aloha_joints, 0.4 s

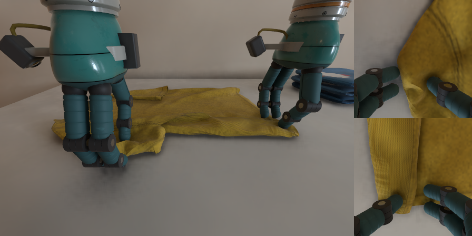R joints 98 72 -75 123 88 -81 73, 426 -190 822, -1 0 -100, 100 -1 -1, 24, tips 0 -21 145, 12 20 147, -12 20 147. L joints 116 55 -92 132 -93 74 102, 345 82 820, 0 1 -100, 100 0 0, 32, tips 0 25 145, 12 -24 146, -12 -24 146. Torso joints 394. Base. Head 0 29. Camera 188 0 946, 88 0 -48, 0 -100 0
[2.021, 0.957, -1.602, 2.309, -1.624, 1.285, 1.785, 0.25, 0.000, 0.025, 0.145, 0.012, -0.024, 0.146, -0.012, -0.024, 0.146, 1.710, 1.265, -1.309, 2.140, 1.541, -1.418, 1.280, 0.19, 0.000, -0.021, 0.145, 0.012, 0.020, 0.147, -0.012, 0.020, 0.147, 0.394, 0.000, 0.000, 0.000, 0.000, 0.498]

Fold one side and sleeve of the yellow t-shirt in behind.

[2.020, 0.958, -1.600, 2.296, -1.619, 1.285, 1.771, 0.11, 0.000, 0.013, 0.142, 0.012, -0.014, 0.144, -0.012, -0.014, 0.144, 1.708, 1.268, -1.308, 2.147, 1.540, -1.418, 1.285, 0.03, 0.000, -0.010, 0.141, 0.012, 0.011, 0.143, -0.012, 0.011, 0.144, 0.394, 0.000, 0.000, 0.000, 0.000, 0.498]
